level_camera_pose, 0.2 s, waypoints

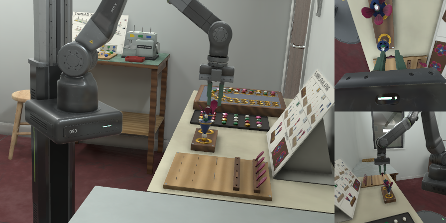R 177 387 1532, 0 100 -1, 99 0 -14, 23. Base. Camera 538, 2 27 96, 100 -6 0
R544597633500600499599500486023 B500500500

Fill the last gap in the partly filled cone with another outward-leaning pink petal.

R542594648500600500599500513018
